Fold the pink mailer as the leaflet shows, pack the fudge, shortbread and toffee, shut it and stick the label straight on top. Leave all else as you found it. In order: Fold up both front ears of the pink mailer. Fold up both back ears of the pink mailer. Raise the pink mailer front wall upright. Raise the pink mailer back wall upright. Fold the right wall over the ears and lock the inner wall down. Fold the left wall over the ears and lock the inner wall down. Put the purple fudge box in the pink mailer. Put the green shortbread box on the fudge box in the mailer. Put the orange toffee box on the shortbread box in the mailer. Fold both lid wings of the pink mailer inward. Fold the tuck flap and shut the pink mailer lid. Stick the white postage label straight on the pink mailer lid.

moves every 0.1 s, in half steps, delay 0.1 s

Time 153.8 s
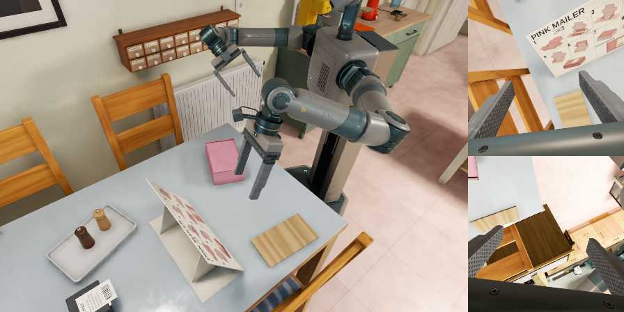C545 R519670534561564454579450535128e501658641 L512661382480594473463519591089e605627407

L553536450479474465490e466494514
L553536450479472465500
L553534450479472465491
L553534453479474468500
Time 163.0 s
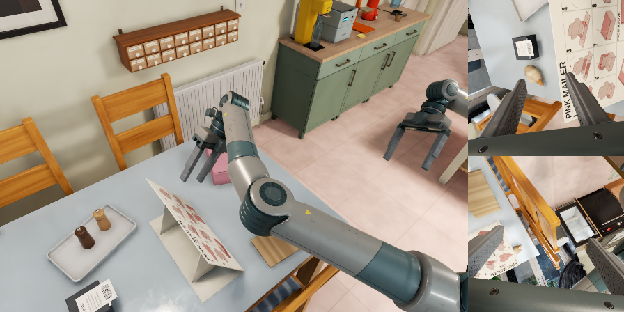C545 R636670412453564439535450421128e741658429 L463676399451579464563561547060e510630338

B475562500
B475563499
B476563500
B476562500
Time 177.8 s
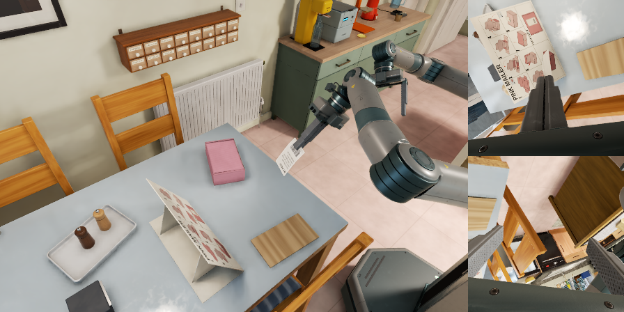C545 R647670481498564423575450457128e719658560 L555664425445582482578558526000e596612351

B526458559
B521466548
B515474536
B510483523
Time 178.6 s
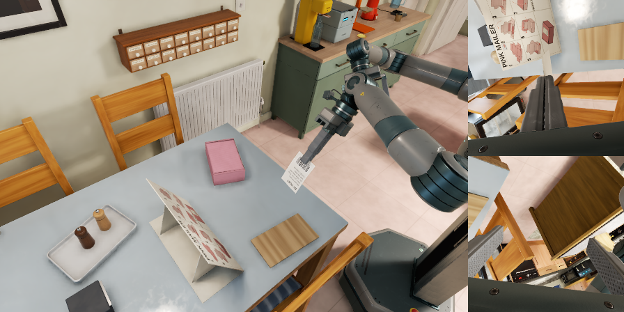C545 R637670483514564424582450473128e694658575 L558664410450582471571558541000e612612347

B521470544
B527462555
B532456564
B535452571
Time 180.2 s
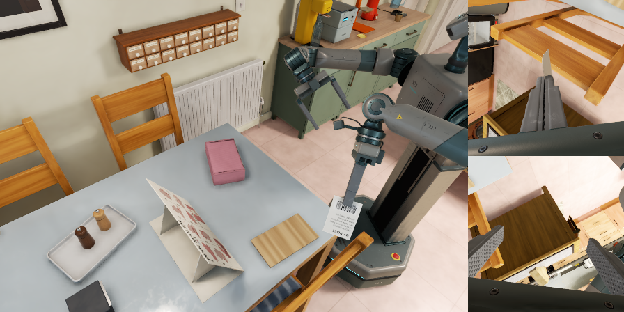C545 R599670476556564448582450527128e592658584 L580664371477582447532558575000e661612351

B516488499
B526480500
B535473499
B542468498
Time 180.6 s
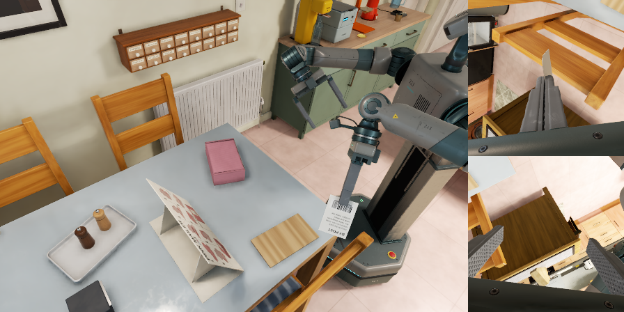C545 R592670480556564448582450527128e582658590 L572664374477582447532557575000e649612358

B547464499
B549463500
B550463500
B548463499
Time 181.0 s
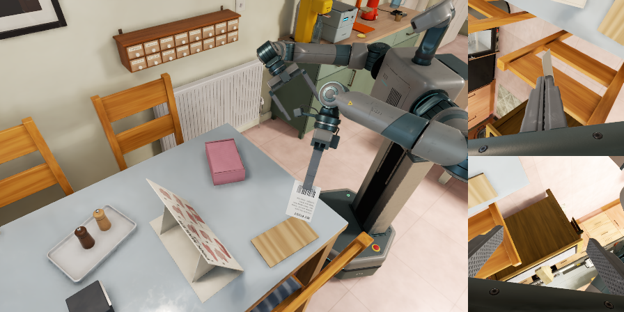C545 R569670494556564447582450527128e560658603 L549664388477582447533558575000e627612370

B546465499
B541469499
B535474499
B527479499
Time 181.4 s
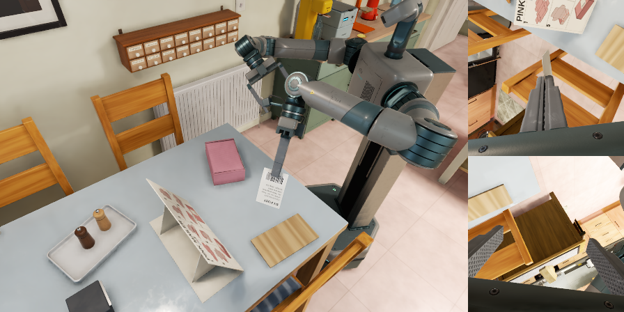C545 R549670506556564447582450527128e541658615 L528664400477582447533558575000e608612382

B518486499
B508494500
hold
hold
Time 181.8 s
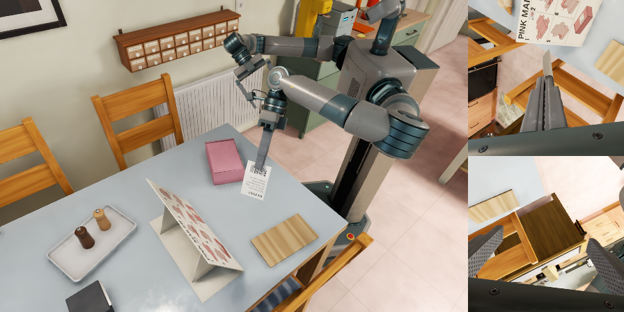C545 R542670511556564447582450527128e536658618 L521664405477582447533558575000e603612385

hold
hold
hold
hold
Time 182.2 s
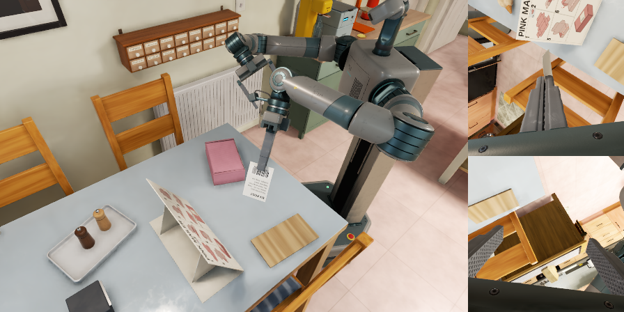C545 R543670509556564447582450526128e536658618 L522664404477582447533558575000e603612385

hold
hold
hold
hold
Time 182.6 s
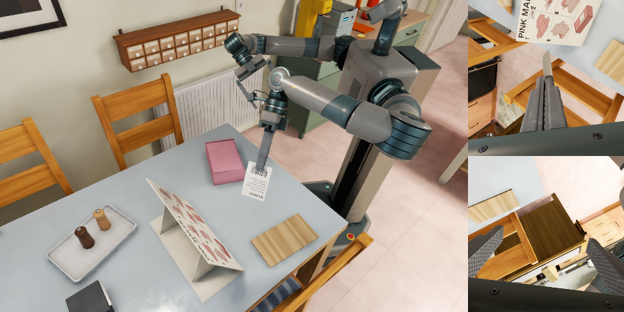C545 R542670510556564447582450526128e536658618 L522664404477582447533558575000e603612385

hold
hold
R475530521507498508486 L489520542500510500500
R449560538515498517472 L478542582500518500500
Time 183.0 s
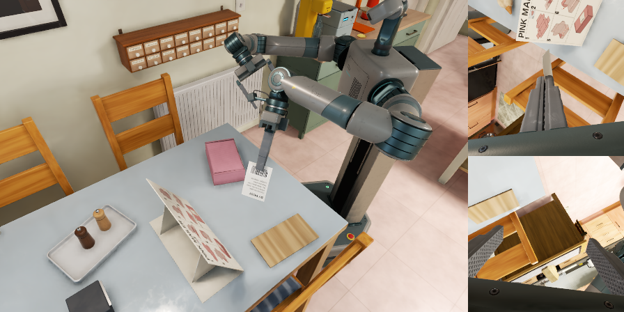C545 R542670510556564447582450526128e536658618 L522664404477582447533558575000e602612385

R425586552520496523500 L466562616500526500500
R417592556521496525486 L461568625500528500500e426510548
R415592558521496525500 L461570625500530500500e428508552
R419590556522496527486 L464568622500530500500
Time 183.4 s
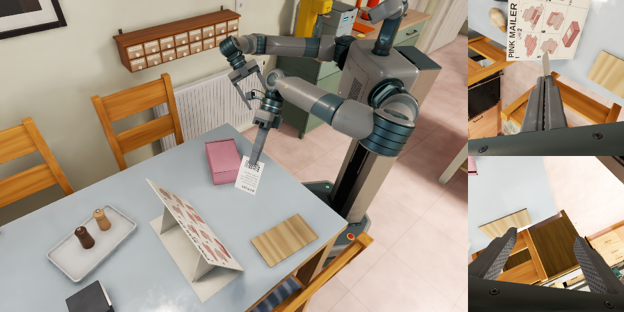C545 R530684518548576456588458523086e536659619 L516674422470582451543558569000e591613392

R419590556522496527500 L465568623502530501500
R419590556522496527485 L465568623502530501500
R417590556523496526500 L464568625502530501500
R417590556523496526486 L463568624500528500500e425528571
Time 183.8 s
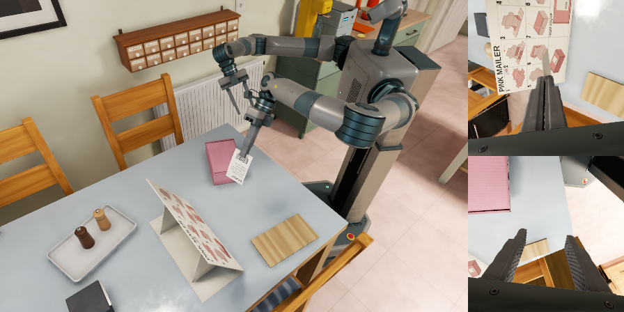C545 R515700527537587467593469521057e536660619 L509686443461581457555558560000e578617402

R417590556522496527500 L463568624500528500500e427530575
R417590556522496527486 L465568623501530498500e433532574
R417588556522496527500 L465568623503530500500e436540577
R417586556522498527486 L465566623502530501500
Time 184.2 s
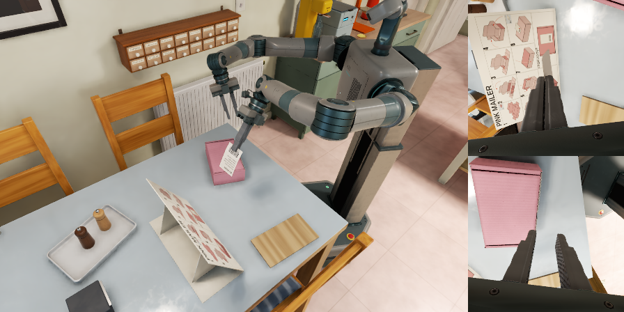C545 R501715536524595479596480520029e536661618 L503698464455582464565558550000e566622415

R417586556522498527500 L464568622502530501500
R417586556522496527486 L465568623502530501500
R415586555523496526500 L465568623502530501500e450550585
R420580552521496525500 L465568623502530501500e454550586
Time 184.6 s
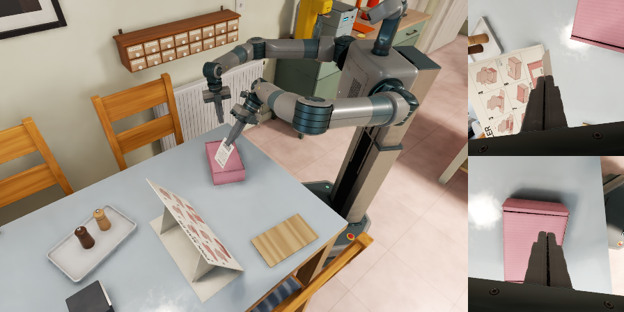C545 R486731546510599492598492520000e536664615 L496710485450582472572557539000e557630429

R444556535515498520500 L465566623500530500500e458550592
R472528519 L465566623500530500500e463556588
L467566625502530501500e467558589
L470564617502528501500e474556584
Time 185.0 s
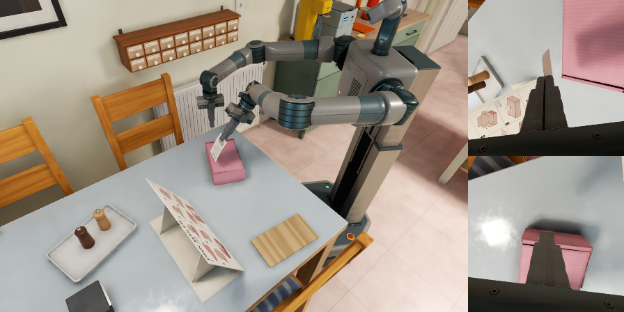C545 R477740552500600500598500522000e536666614 L490722506446582481578557526000e550638445

L479544581502520501500
L490522541
L497504510
hold
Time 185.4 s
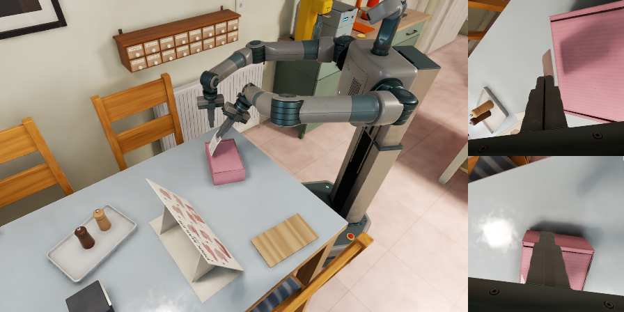C545 R477740552500600500598500521000e536666614 L486729519444582487580557517000e548643452

hold
hold
hold
L502498497
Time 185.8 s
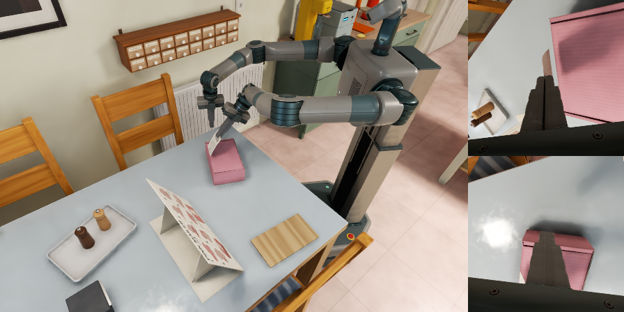C545 R477740552500600500598500521000e536666614 L486730519444582487580557517000e548643452

R502498497 L502498494
R504498495
hold
hold
hold
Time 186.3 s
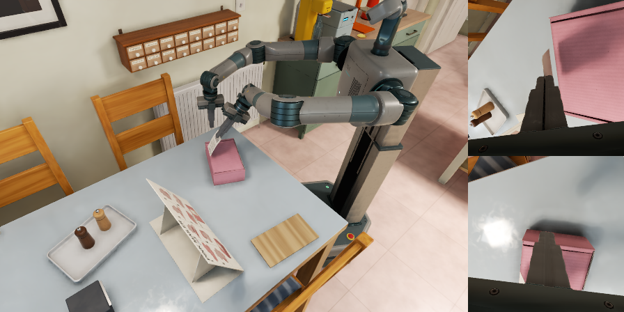C545 R477740551500600500598500521000e536666614 L486730519444582487580557517000e548643452

L506516499
L512532502
L523542503
L532540505
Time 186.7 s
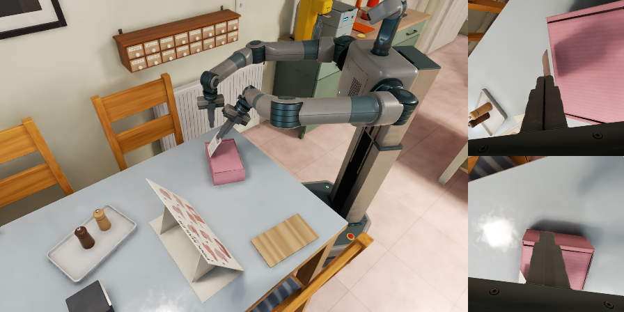C545 R477740551500600500598500521000e536666614 L487734519444582487580557517000e548646452

L539534506
L541534507
L538534507
L533532506
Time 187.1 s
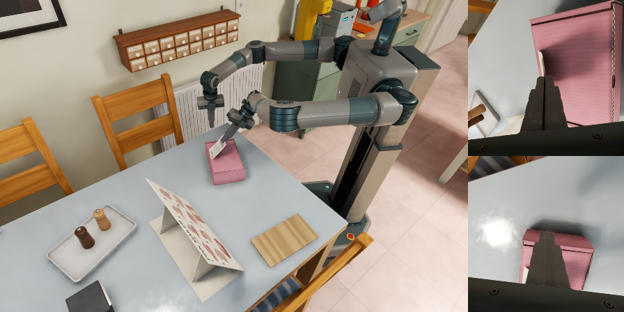C545 R477740551500600500598500521000e536666614 L493740520444582488580558517000e547650453

L527532504
L526532503e498520512
L520530503e499522507
L517528501e499520507
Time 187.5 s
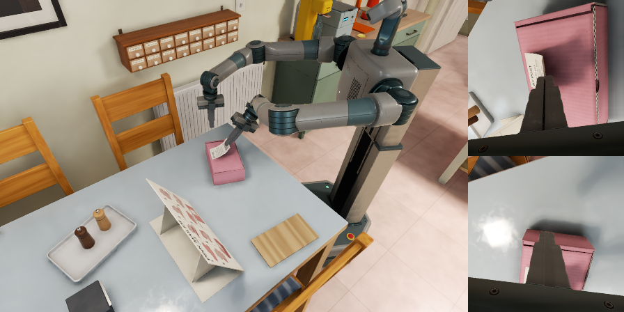C545 R477740551500600500598500521000e536666614 L497746521444582487580558517000e547653454

L514528501
L510524500
L507516501
hold
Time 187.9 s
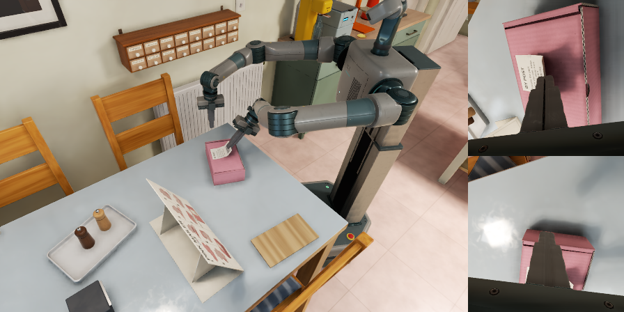C545 R477740551500600500598500521000e536666614 L499750521444582487580557517000e547657455

hold
hold
R507506462
R513516423
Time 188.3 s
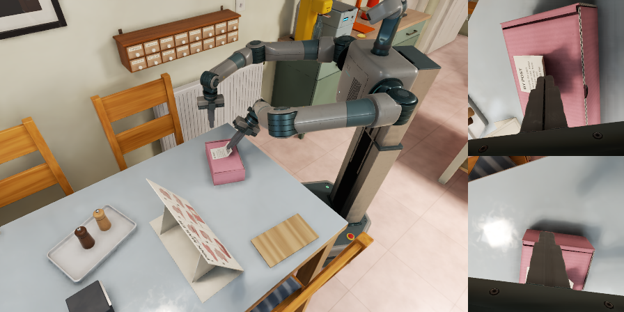C545 R477740551500600500598500521000e535666613 L499751521444582487580557517000e547657455

R518526391
R518528384
R520528383
R519528387
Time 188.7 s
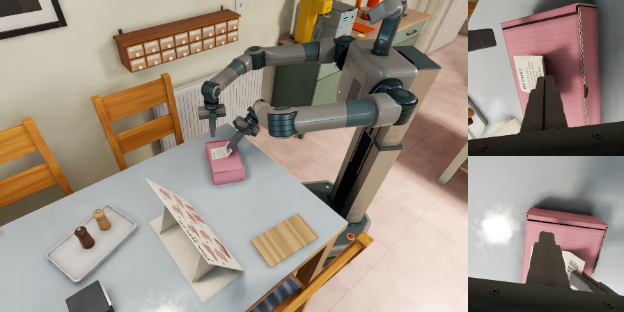C545 R480745532500600500598500521000e534669598 L499751521444582488580557517000e547657455

R517534406
R513540429
R508546461
R505546484
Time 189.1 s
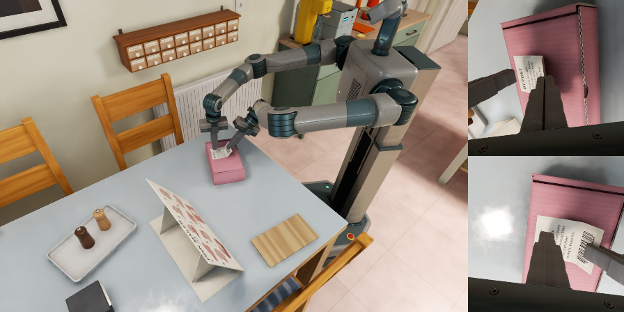C545 R482752518500600500598500521000e534673585 L499751521444582488580557517000e547657455

R502538497
R503528500 L503498500500500500513
R503514500 L503496500
L507494501
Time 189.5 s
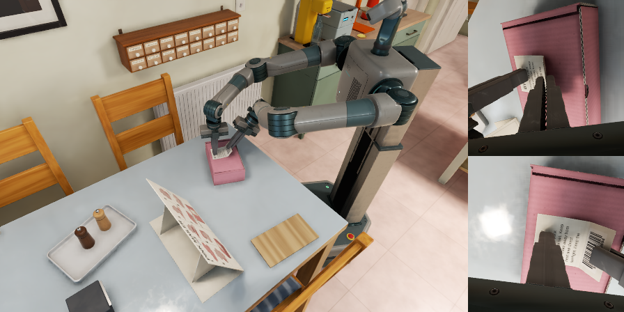C545 R482757518500600500598500521000e535676584 L499751521444582488580557517013e547657455

hold
L504494501
L517486504501500496500
L532474502502500491505
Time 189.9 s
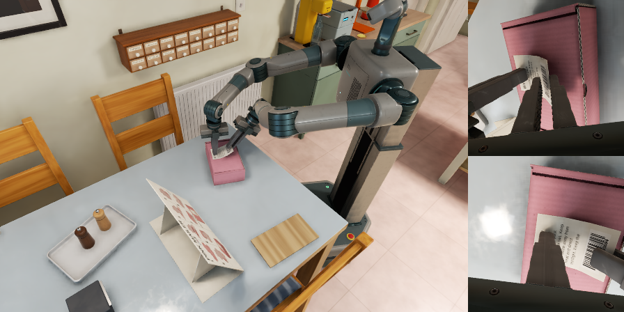C545 R482757518500600500598500521000e535676583 L500750522444582488580557517013e547656455

L539468480504500485500
R503504500 L537466450505500481512
R503490500e501506496 L532470418505500478500e520462408
R507476501500500500513e496486502 L528470397504500475507e531460394
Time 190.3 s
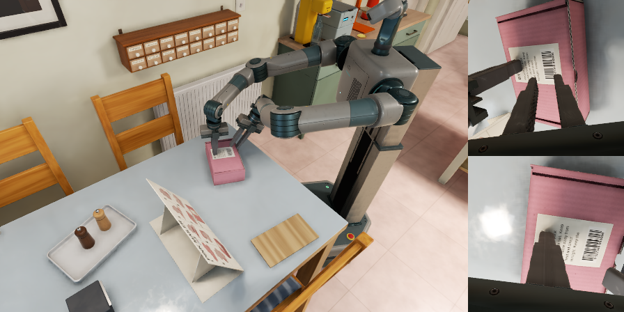C545 R482757518500600500598500521000e535676583 L506744515453587490585548519025e549651445

R527470504 L527472386506500474500e537460386
R550470512500500500514 L527470383507500472508
R572480516 L527470383507500472500
R573488517 L526472390506498474500
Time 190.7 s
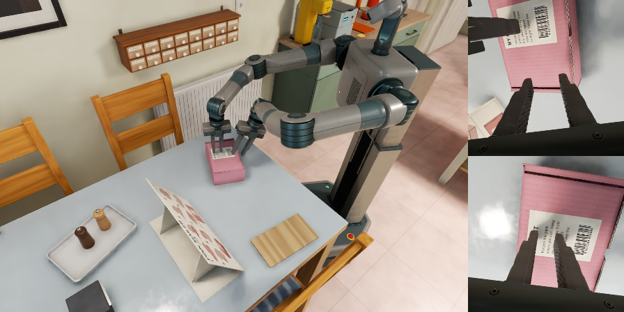C545 R488753519500600500598500521025e534673590 L510740496467594493592534520040e556645425

R557500512 L518480423502498481500
R537510509
R519518505 L503496490500500497500
R509522505500500500503
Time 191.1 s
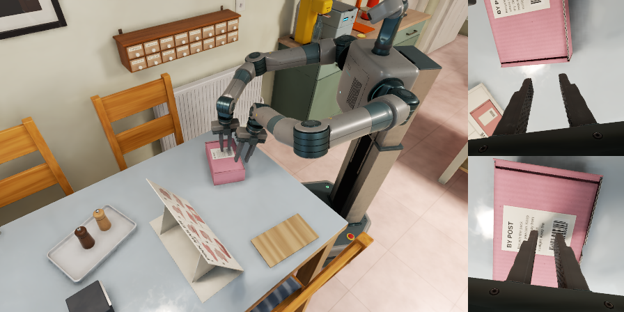C545 R495754521500600500598500521025e535674596 L513738486475597494594526521040e561643416

R507524503
R506522502500500500500
R504514501
hold
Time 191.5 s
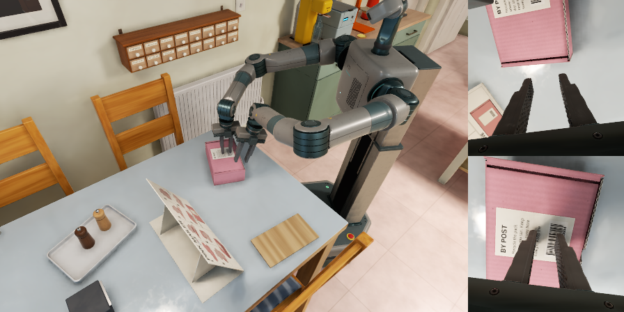C545 R496757521500600500598500521028e535676596 L513737486475597494594526521040e561643416

hold
hold
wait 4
R502466507 L499500502
R499428517500500500511
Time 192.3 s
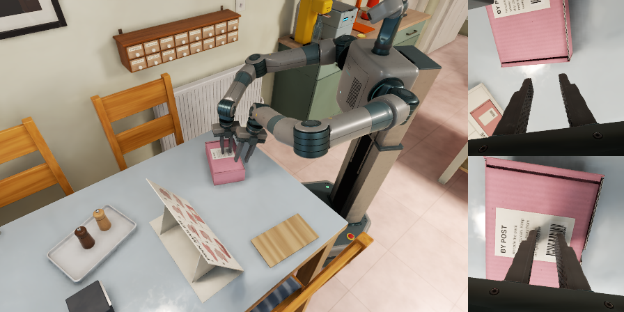C545 R496757521500600500598500521028e535676596 L513738486475597494594526521040e561643416

R491404547500500500500 L502498501
R486408576500500500511
R484422600
R479428609498500499510
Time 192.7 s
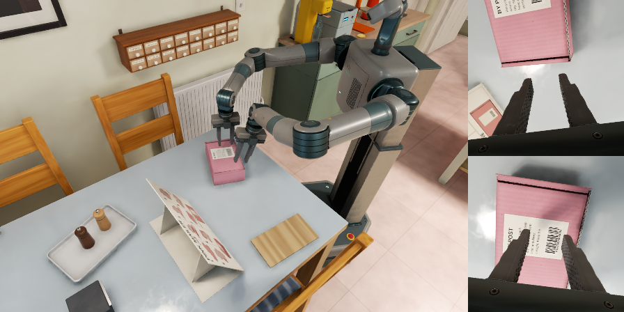C545 R494743529499600500598501521050e534668606 L512738486475597494594526521040e561643416

R477432612
R479436606
R487454574
hold
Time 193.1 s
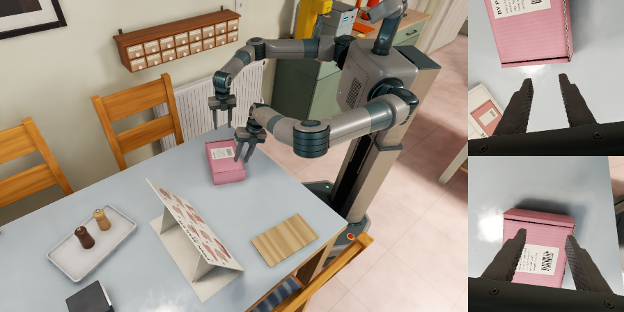C545 R490732547500600499598500521060e537662621 L512738486475597494594526521040e561643416

hold
R502496501503500500500
hold
hold
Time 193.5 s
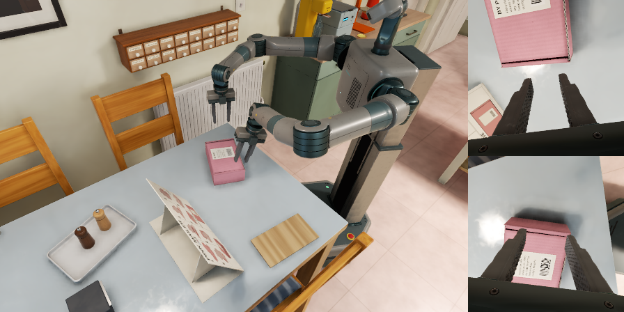C545 R490731550500600500598500522060e537661621 L512738486475597494594526521040e561643416

hold
hold
hold
hold
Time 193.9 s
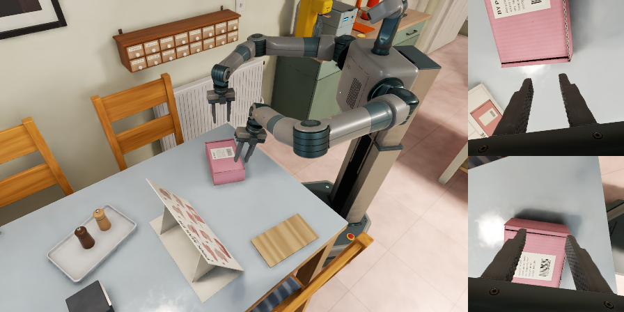C545 R490730550500600500598500521060e537661621 L512738486475597494594526521040e561643417

hold
hold
hold
hold
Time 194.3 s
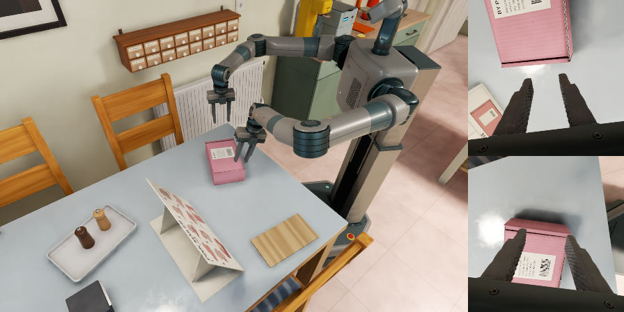C545 R490730550500600500598500521060e537661621 L512738486475597494594526521040e561643417

done
